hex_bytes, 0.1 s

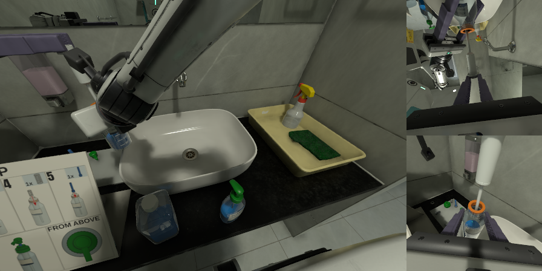R -274 227 314, -66 54 52, 62 -1 79, 59. L -264 39 299, 96 -1 26, -26 0 96, 21. Base. Camera 459, 0 67 74, 100 0 0

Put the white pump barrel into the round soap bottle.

8008008008008008009E389B80280081981380AFFF800800800
